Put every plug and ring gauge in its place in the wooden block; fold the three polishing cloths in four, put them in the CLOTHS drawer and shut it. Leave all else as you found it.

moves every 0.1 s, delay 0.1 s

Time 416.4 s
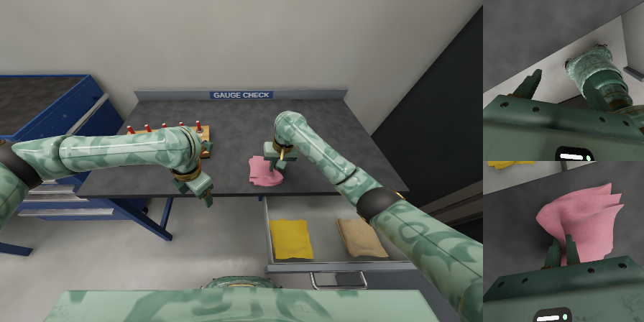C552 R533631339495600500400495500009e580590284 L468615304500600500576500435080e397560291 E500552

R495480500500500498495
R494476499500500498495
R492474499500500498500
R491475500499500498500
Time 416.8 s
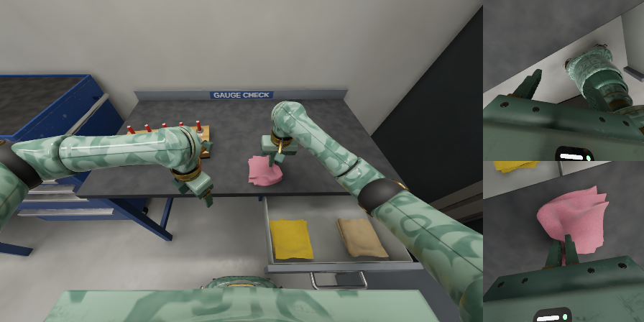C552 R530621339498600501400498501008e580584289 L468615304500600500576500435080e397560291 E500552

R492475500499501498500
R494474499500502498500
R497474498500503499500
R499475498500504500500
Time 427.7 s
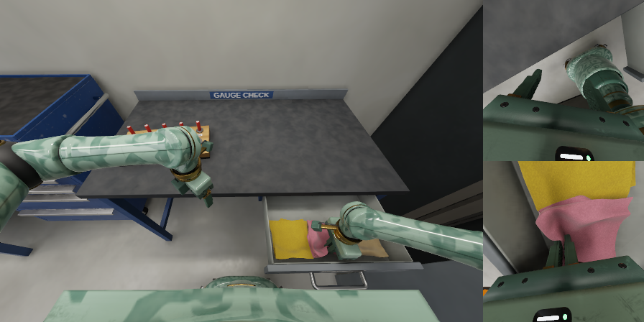C552 R577661274500599486501514599006e630572246 L468616304500600500576500435080e397560291 E500552

hold
R500499498500500500512
R500498498500500500522
R500495498
R500492497
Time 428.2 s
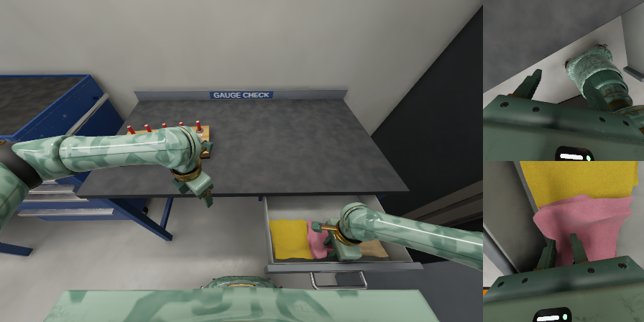C552 R577660274500599486501514599028e630571246 L468616304500600500576500435080e397560291 E500552

R501486497501500500500
R500481498502500500500
R500478498504500500500
R500476499506500500500
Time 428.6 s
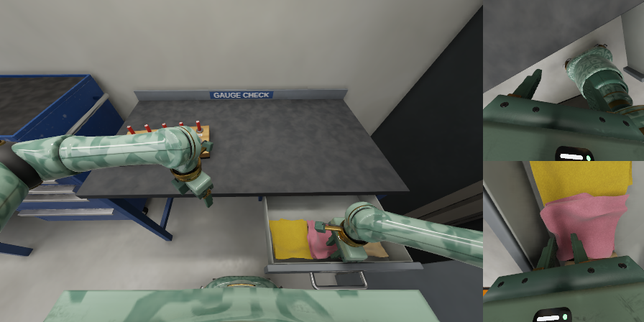C552 R577653272500599489501511599028e633566244 L468616304500600500576500435080e397560291 E500552

R500474500507500500500
R500475501508500500500
R500484501505500500500
hold
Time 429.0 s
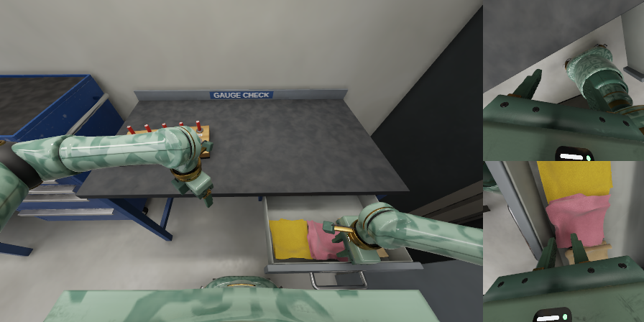C552 R577643273500600500500500600028e635559241 L468616304500600500576500435080e397560291 E500552

hold
hold
R500499500
R500495500e500497498 L500495499e500489501
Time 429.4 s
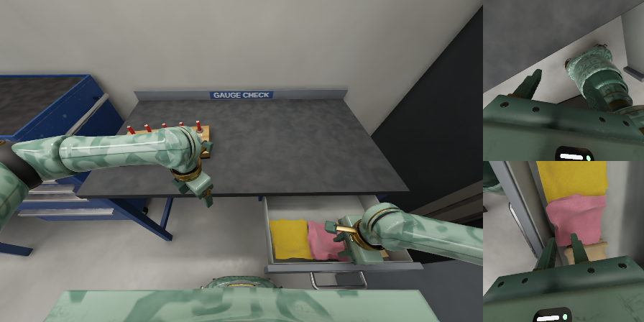C552 R577642273500600500500500600028e635559241 L468616304500600500576500435080e397560291 E500552

R500488500501500500500e499491496 L500488500e500475501
R500482499e499485495 L500480500501500500500e501466499
R500476499e499482494 L500475499e501463498
R500474499e499480495 L500473499e501463498
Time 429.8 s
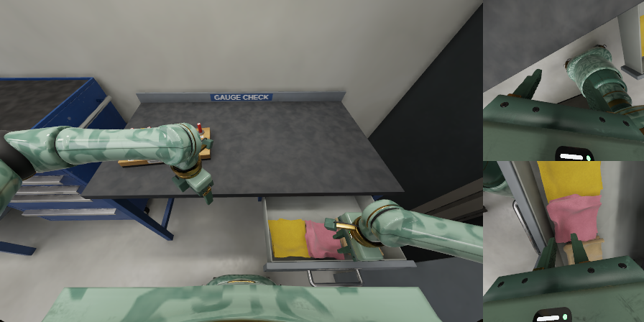C552 R577641276500600501500499600028e635560241 L468614307500600501576501435080e398553293 E500552

R500475500e499480496 L500475500e501467498
R500479500e499483497 L500479500e501472497
R500482499e499484497 L499482499e502475497
R500481499e499484497 L500481499e502475497
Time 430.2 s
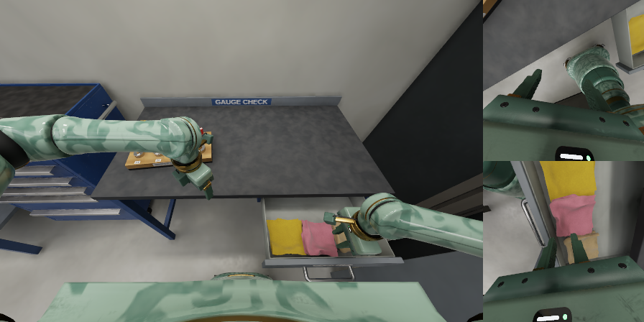C552 R577640278500600501501499600028e635561242 L468614310500600501576500435080e398549295 E500552

R500482500e499484497 L500482500e502476497
R500482500e498484498 L500482500e502476497
R500482500e498484497 L500482500e502475498
R500486499e498487497 L499486500e503477498
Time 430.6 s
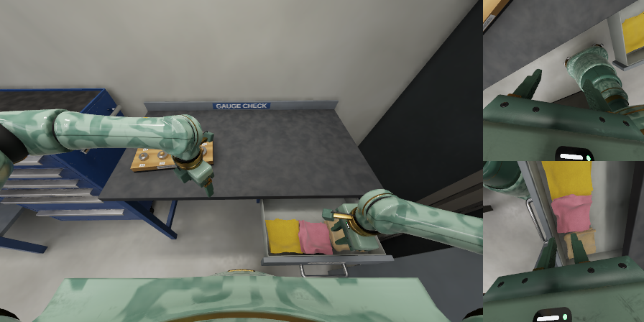C552 R577641281500600501500499600028e635563243 L468614312500600501576500435080e399548296 E500552

R500493499e498493499 Le502485499
Re498498500 L500499500499500500500
R499500500499500500500
hold
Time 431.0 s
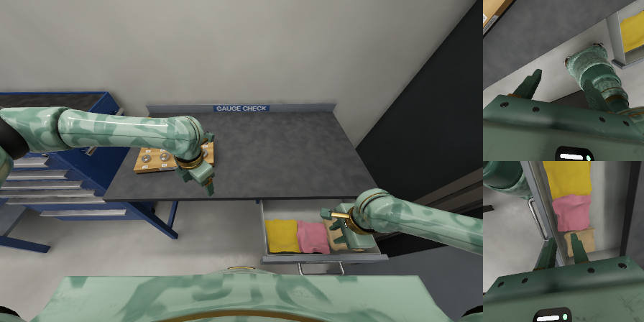C552 R577643282500600500500500600028e634564244 L468616313500600500576500435080e400546297 E500552

R500499500
R500499499501500500496
R501506494504500500500 L500499499
R502515487507500500493
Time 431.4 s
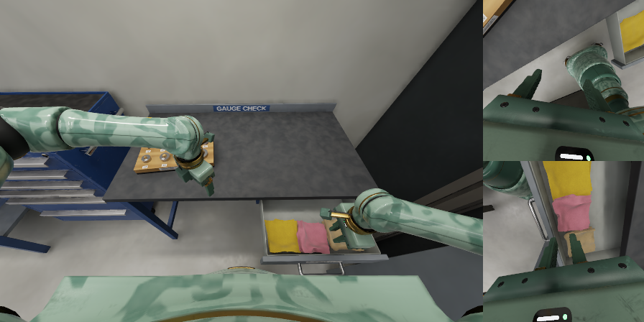C552 R577643281500600501500499600024e634564244 L468616313500600500576500435080e400546297 E500552

R502522480510501500500
R502525476513501500493
R502523477515500500500
R501520480515500500500
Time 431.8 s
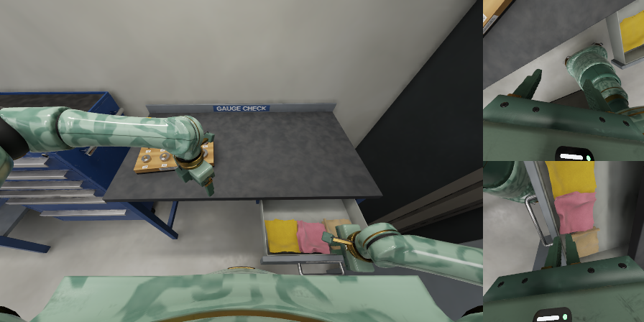C552 R578655272501598520501480598010e635564236 L468616313500600500576500435080e400546297 E500552

R501516482515500500500
R501513483515500500497
R501510486515500500500
R501509488515500500495
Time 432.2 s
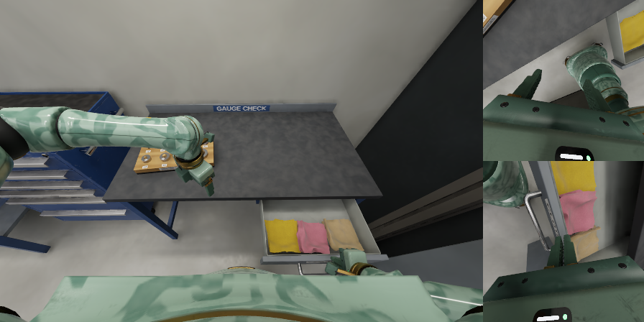C552 R579660265501592539501461592004e634566231 L468616313500600500576500435080e400546297 E500552

R501510491515500500500
R499511495515500500500
R499512499516500500500
R499514502516500500500
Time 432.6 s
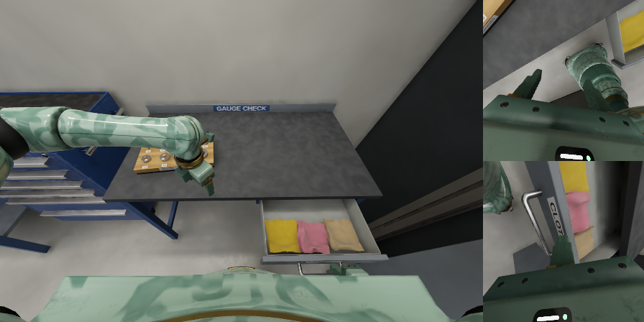C552 R579665262500581559501441581000e632571224 L468616313500600500576500435080e400546297 E500552

R499516503515500500500
R499517504514500500500
R499515503512500500500
R499511502509500500500
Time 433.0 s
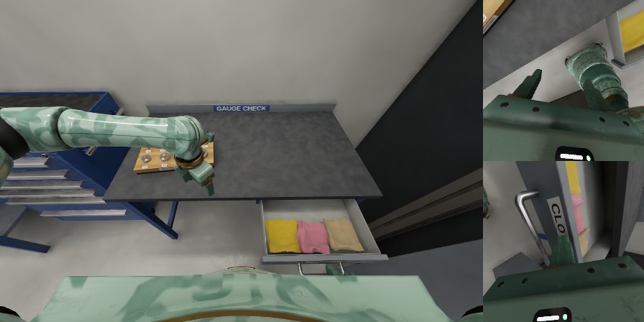C552 R578673263500564577501423564000e625583218 L468616313500600500576500435080e400546297 E500552

R500505501
hold
R500500500
hold
hold
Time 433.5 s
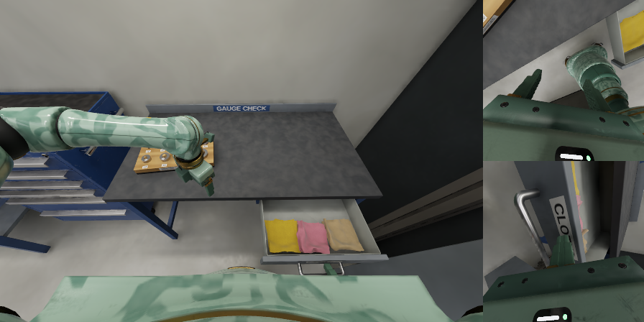C552 R578675264500562579500421562000e623585217 L468616313500600500576500435080e400546297 E500552

R500500502501500500500
R499500506
R499500508501500500500
R499500508501500500500
R500500511502500500500
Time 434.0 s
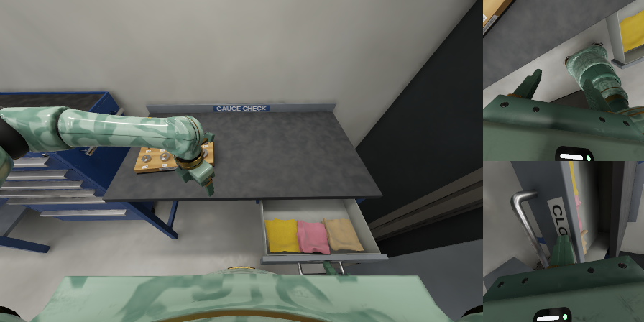C552 R578675266500560580500420560000e623586218 L468616313500600500576500435080e400546297 E500552

R500500514
R499500519502501500500e499504509
R499501522502501500500
R499501524502500500500
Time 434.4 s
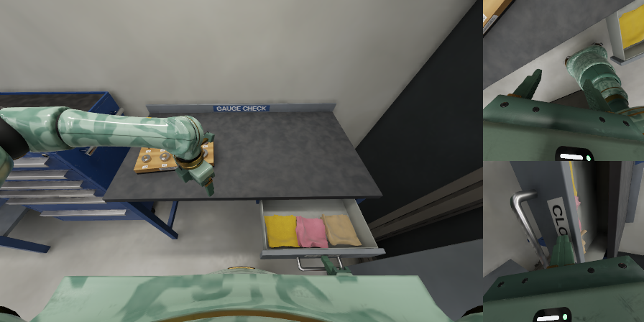C552 R578675273501558581501419558000e622587221 L468616313500600500576500435080e400546297 E500552

R500500524502500500500
R500500524502500500500
R500500523502500500500
R500500523503500500500
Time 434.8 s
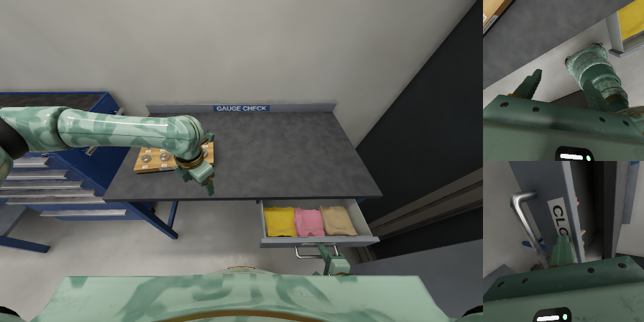C552 R578675283500556583501417556000e621589225 L468616313500600500576500435080e400546297 E500552

R500500523
R500500523502500500500
R499500523502500500500
R499500523502500500500
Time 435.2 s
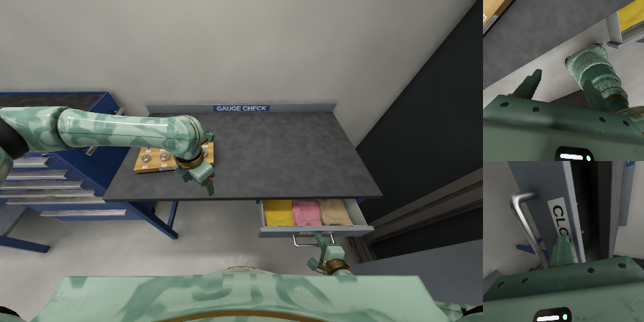C552 R578675293500553585501415553000e619591228 L468616313500600500576500435080e400546297 E500552

R500500523502500500500
R500500523e496504513
R500500523502500500500e496503513
R499500523
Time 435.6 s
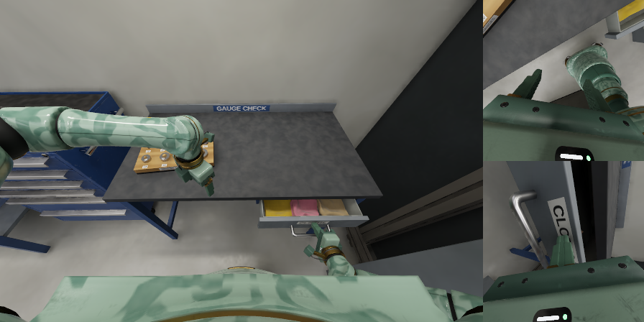C552 R578676303500551586500414551000e618593233 L468616313500600500576500435080e400546297 E500552

R499500522502500500500
R499499522
R499499523501500500500
R500499523502500500500
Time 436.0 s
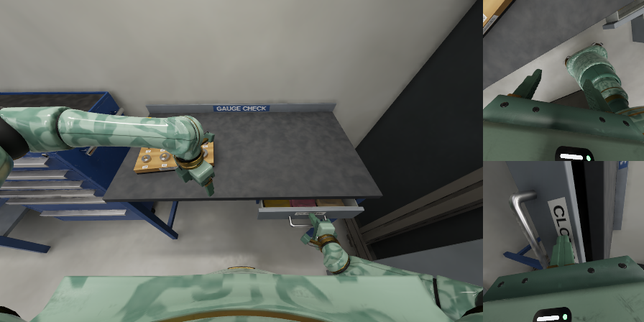C552 R578676313500549587500413549000e615595238 L468616313500600500576500435080e400546297 E500552

R500499523
R499499519502501500500
R500500513
R500500506
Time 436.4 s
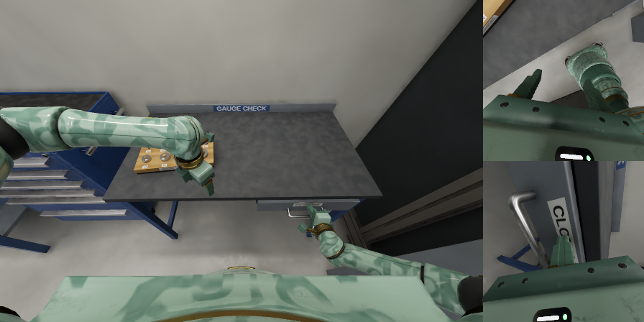C552 R578676322501547588501412547000e613597241 L468616313500600500576500435080e400546297 E500552

R500500502
hold
hold
R500500502
R500500503
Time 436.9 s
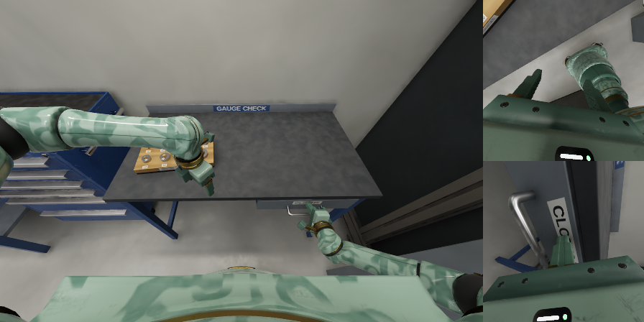C552 R578676323501546589501411546000e612597241 L468616313500600500576500435080e400546297 E500552

R500500504
R500500504
R500500505
R500500505
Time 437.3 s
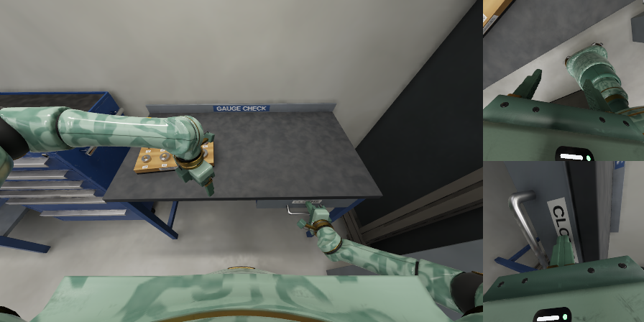C552 R578676324501547588501412547000e612597242 L468616313500600500576500435080e400546297 E500552

R500500506
R500500507
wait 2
R500497497
R499493487500500500510e508494494
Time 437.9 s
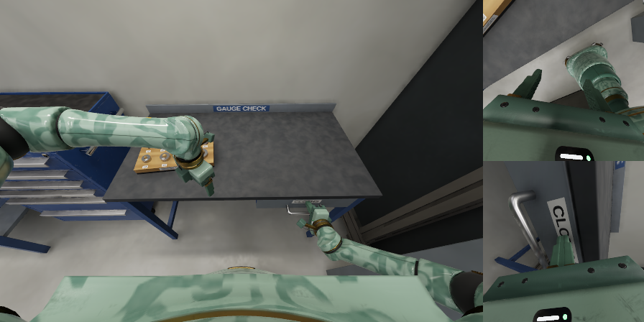C552 R577676324501547588501412547000e613597242 L468616313500600500576500435080e399546298 E500552

R500490474499500500508e513489489
R503486466497500500519
R505482463493501501500
R506480466490501502527
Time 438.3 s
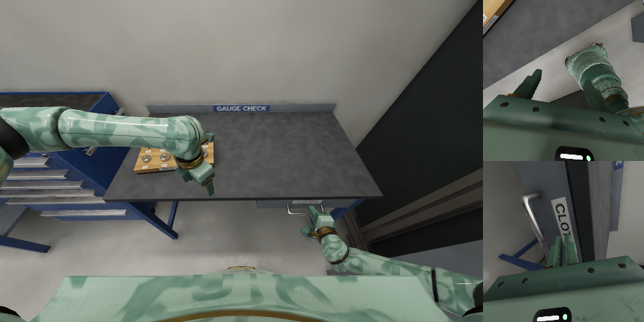C552 R578671312501550587501413550027e620590236 L468616313500600500576500435080e400546297 E500552

R506480473488502502500
R505481481487502502515
R504483486486502503500
R504485490486503503515
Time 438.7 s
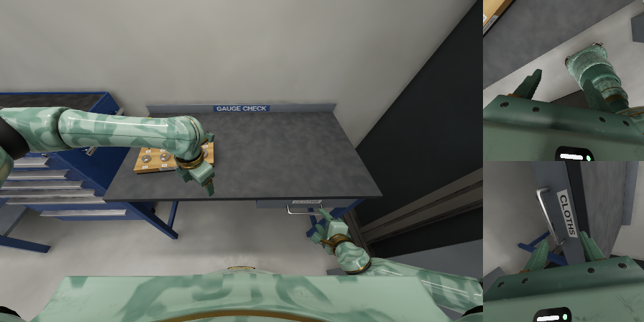C552 R580662302501565576506424565062e629578234 L468616313500600500576500435080e400546297 E500552

R504486493486504503500
R505486494486504503516
R505487495486503503500
R505489496486503503507
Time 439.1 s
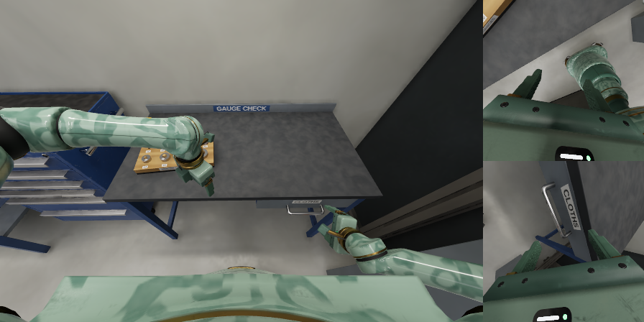C552 R582656298502580560513440579093e633569237 L468616313500600500576500435080e400546297 E500552

R505491497489503503500
R504494498492502502500
hold
hold
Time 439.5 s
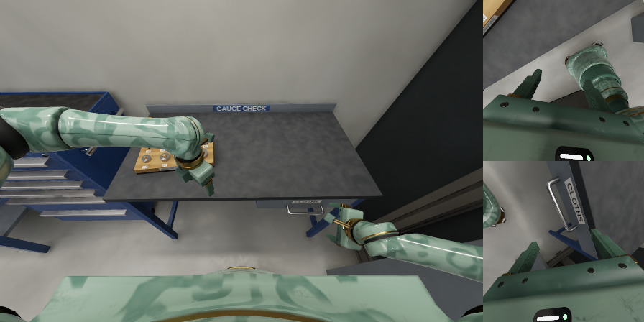C552 R584652297500588548518453586100e634565238 L468616313500600500576500435080e400546297 E500552

hold
hold
hold
hold
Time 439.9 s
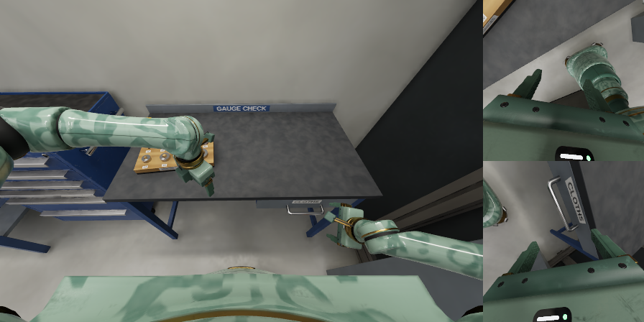C552 R584653297500588548518453586100e634565238 L468616313500600500576500435080e400546297 E500552

hold
hold
hold
hold
